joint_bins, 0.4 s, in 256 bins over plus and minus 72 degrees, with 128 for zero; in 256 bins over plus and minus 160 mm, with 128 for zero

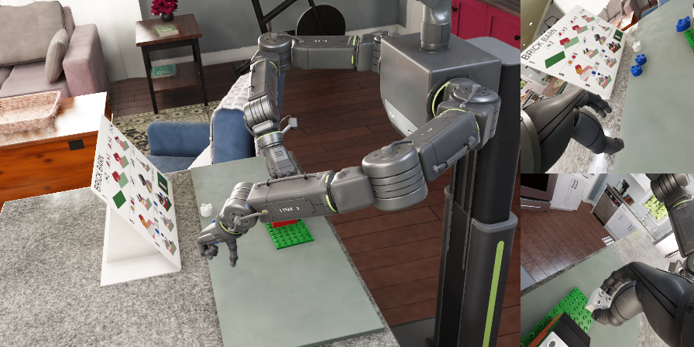R joints 95 27 -102 103 112 -47 -35, 433 39 139, 0 1 -100, -18 98 1, 28, tips 13 15 105, 20 55 106, 6 55 106, -8 35 48, -18 35 43. L joints 94 41 -112 78 111 -36 -21, 621 176 92, 0 0 -100, -67 74 0, 45, tips 13 -11 105, 20 -68 105, 5 -68 105, -9 -34 55, -18 -33 50. Torso joints 811. Base. Camera 670 1156 853, -13 -86 -50, -97 21 -9

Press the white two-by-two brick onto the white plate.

130 143 127 135 127 126 128 39 129 133 126 128 126 127 128 126 127 128 129 127 128 128 128 128 128 128 128 128 128 128 143 128 128 128 128 128 128 128 128 128 128 128 128 128 128 128 128 128 128 128
